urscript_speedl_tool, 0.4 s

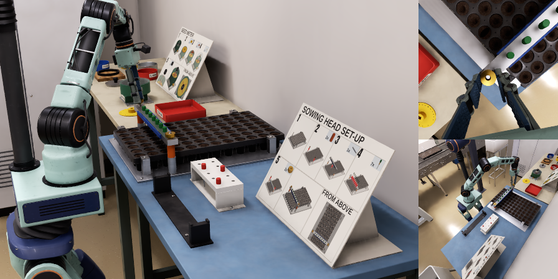R -279 615 2209, 17 99 -2, -14 1 -99, 31. Base. Camera 1656, -1 34 94, 100 4 0

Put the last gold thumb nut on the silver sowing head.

speedl(in_tool([-0.002, -0.001, 0.013, 0.00, 0.00, 0.00]), a=5)
rq_move(255)
set_base([0.000, 0.000, 0.000])
